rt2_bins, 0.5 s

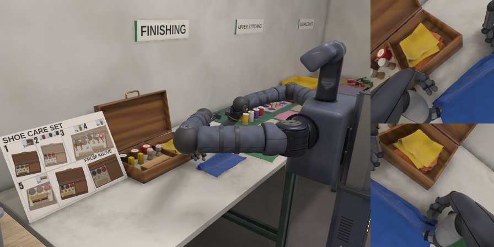R 510 -82 49, -28 9 -96, 96 10 -27, 29, tips 15 25 124, 24 68 125, 7 69 125, -10 40 66, -21 39 60. L 512 115 49, -28 -8 -96, -95 11 27, 29, tips 15 -25 124, 24 -68 125, 6 -69 126, -10 -40 66, -21 -39 60. Base. Camera -308 1199 680, 61 -72 -33, -76 -65 3

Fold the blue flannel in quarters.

0 130 128 143 127 117 128 179 128 128 128 128 128 128 128 128 128 128 128 128 128 128 128 130 128 144 128 116 128 179 128 128 128 128 128 128 128 128 128 128 128 128 128 128 128 128 128 128
